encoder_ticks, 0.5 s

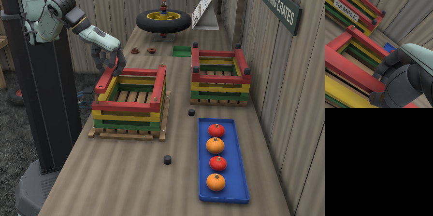R joints -12 -4 129 28 -98 -38, 425 185 1032, -1 1 -100, 48 87 0, 24, tips 19 35 148, 31 78 149, 8 78 150, -14 52 68. Torso joints 792. Base. Camera 1414 -59 1483, -78 35 -52, 41 91 0
1907,2004,3512,2362,935,1616,24,19,35,148,31,78,149,8,78,150,-14,52,68,792,0,0,2048

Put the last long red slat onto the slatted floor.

1937,2016,3498,2373,930,1590,9,22,61,139,29,65,146,8,65,145,-14,52,68,792,0,0,2048
